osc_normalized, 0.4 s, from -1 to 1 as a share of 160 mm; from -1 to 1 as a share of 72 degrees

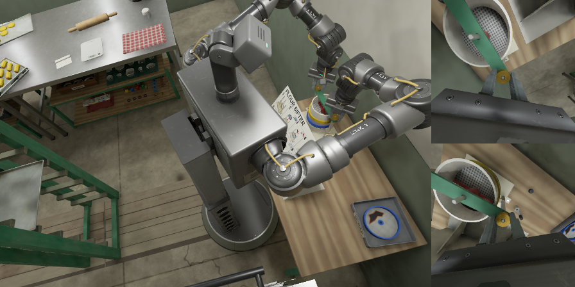R 503 -73 205, 0 0 -100, 48 -88 0, 27. L 546 92 205, 0 0 -100, -53 85 0, 28. Base. Camera -109 -432 1154, 10 48 -87, 87 -46 -15

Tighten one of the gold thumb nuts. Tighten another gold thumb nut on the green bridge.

[-0.001, 0.000, 0.002, 0.000, 0.000, 0.000, 0.27, 0.003, 0.003, -0.002, 0.000, 0.000, 0.000, 0.27, 0.000, 0.000, 0.000]
